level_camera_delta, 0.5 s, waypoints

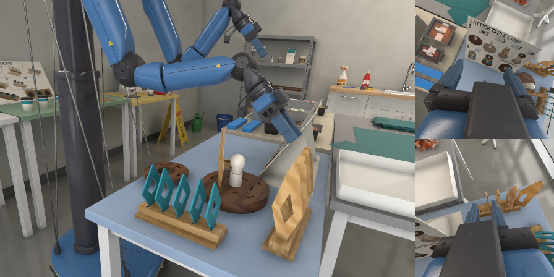R 229 176 610, 60 70 -39, -55 0 -84, 31. L 223 -26 1070, 64 76 -15, -23 0 -97, 94. Camera 409, 2 31 95, 100 -7 0

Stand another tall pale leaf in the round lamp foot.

R541543473500497500500 L500500501
